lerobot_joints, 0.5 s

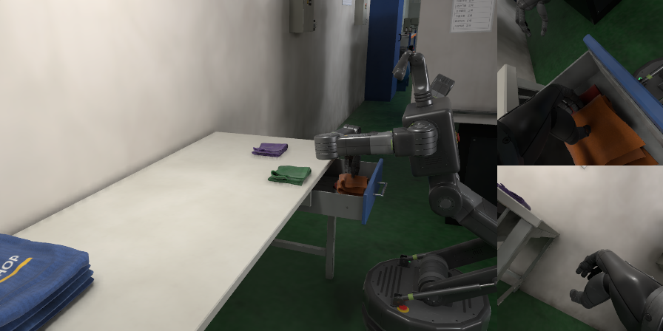R joints 49 112 -99 125 -85 -56 165, 367 -469 739, 71 2 -71, 71 0 71, 34, tips 15 22 124, 21 72 126, 4 72 125, -12 71 122, -27 74 109. L joints 97 6 -95 106 77 -66 11, 357 -111 707, 0 27 -96, 1 96 27, 39, tips 15 -20 124, 21 -75 125, 4 -73 125, -13 -73 122, -28 -73 109. Torso joints 128. Base. Camera 67 1734 1405, 39 -86 -33, -92 -40 -3
{"right_j1.pos": 48.6, "right_j2.pos": 111.6, "right_j3.pos": -98.9, "right_j4.pos": 124.5, "right_j5.pos": -85.3, "right_j6.pos": -56.5, "right_j7.pos": 165.2, "right_grip.pos": 36, "right_thumb_x.pos": 14.9, "right_thumb_y.pos": 22.4, "right_thumb_z.pos": 124.4, "right_index_x.pos": 20.6, "right_index_y.pos": 71.6, "right_index_z.pos": 125.6, "right_middle_x.pos": 4.4, "right_middle_y.pos": 71.7, "right_middle_z.pos": 125.5, "right_ring_x.pos": -12.4, "right_ring_y.pos": 71.3, "right_ring_z.pos": 121.6, "right_little_x.pos": -27.3, "right_little_y.pos": 73.5, "right_little_z.pos": 109.2, "left_j1.pos": 97.0, "left_j2.pos": 6.4, "left_j3.pos": -94.8, "left_j4.pos": 106.3, "left_j5.pos": 76.9, "left_j6.pos": -65.5, "left_j7.pos": 11.0, "left_grip.pos": 40, "left_thumb_x.pos": 15.2, "left_thumb_y.pos": -20.0, "left_thumb_z.pos": 124.2, "left_index_x.pos": 20.7, "left_index_y.pos": -74.6, "left_index_z.pos": 125.1, "left_middle_x.pos": 3.8, "left_middle_y.pos": -73.0, "left_middle_z.pos": 124.8, "left_ring_x.pos": -12.6, "left_ring_y.pos": -72.8, "left_ring_z.pos": 121.7, "left_little_x.pos": -27.8, "left_little_y.pos": -73.1, "left_little_z.pos": 109.5, "t1.pos": 127.6, "forward.pos": 0.0, "left.pos": 0.0, "turn_left.pos": 0.0}

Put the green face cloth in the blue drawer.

{"right_j1.pos": 48.6, "right_j2.pos": 111.6, "right_j3.pos": -98.9, "right_j4.pos": 124.5, "right_j5.pos": -85.3, "right_j6.pos": -56.5, "right_j7.pos": 165.2, "right_grip.pos": 36, "right_thumb_x.pos": 14.8, "right_thumb_y.pos": 22.5, "right_thumb_z.pos": 124.4, "right_index_x.pos": 20.6, "right_index_y.pos": 71.5, "right_index_z.pos": 125.7, "right_middle_x.pos": 4.4, "right_middle_y.pos": 71.7, "right_middle_z.pos": 125.1, "right_ring_x.pos": -12.1, "right_ring_y.pos": 70.7, "right_ring_z.pos": 121.1, "right_little_x.pos": -27.4, "right_little_y.pos": 73.7, "right_little_z.pos": 109.2, "left_j1.pos": 95.2, "left_j2.pos": 8.9, "left_j3.pos": -93.6, "left_j4.pos": 108.3, "left_j5.pos": 74.5, "left_j6.pos": -61.6, "left_j7.pos": 10.7, "left_grip.pos": 38, "left_thumb_x.pos": 14.7, "left_thumb_y.pos": -20.6, "left_thumb_z.pos": 124.4, "left_index_x.pos": 21.0, "left_index_y.pos": -73.5, "left_index_z.pos": 125.2, "left_middle_x.pos": 3.9, "left_middle_y.pos": -72.6, "left_middle_z.pos": 125.7, "left_ring_x.pos": -12.4, "left_ring_y.pos": -72.9, "left_ring_z.pos": 121.5, "left_little_x.pos": -27.5, "left_little_y.pos": -73.9, "left_little_z.pos": 109.3, "t1.pos": 127.6, "forward.pos": 0.0, "left.pos": 0.0, "turn_left.pos": 0.0}
